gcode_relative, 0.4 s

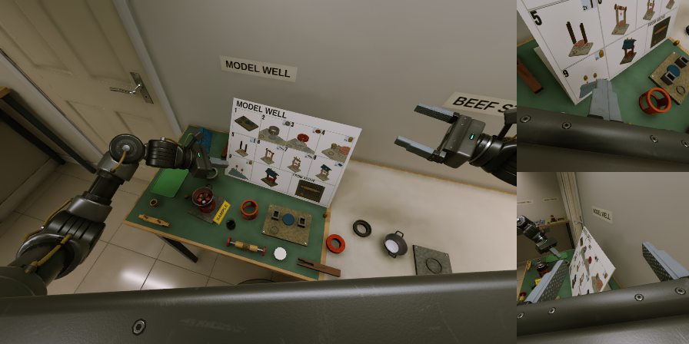R 476 -390 357, 67 74 -7, 74 -66 15, 110. L 549 93 127, 25 -75 -62, -95 -32 0, 0. Base. Camera 121 -4 707, 56 -3 -83, -5 -100 0

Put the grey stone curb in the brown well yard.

T2 G91 G1 X26.0 Y51.1 Z-18.7 A0.1 B0.0 C3.0 S56.1
